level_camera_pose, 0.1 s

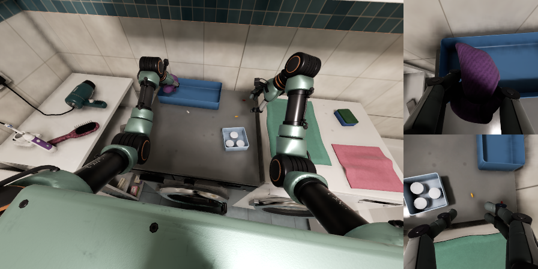R 231 480 471, -30 92 26, 16 -22 96, 50, tips 0 -34 145, 12 33 147, -12 33 147. L -164 527 649, 11 82 56, 96 5 -26, 6, tips 0 14 145, 12 -9 146, -12 -9 146. Base. Head 9 57. Camera 1482, 0 84 54, 100 0 0
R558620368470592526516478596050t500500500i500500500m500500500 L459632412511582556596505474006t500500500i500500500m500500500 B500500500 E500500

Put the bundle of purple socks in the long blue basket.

R558620368470592526517478596050i500501500m500501500 L460639418510581558598501481000t500493497i500504499m500504499 E499500
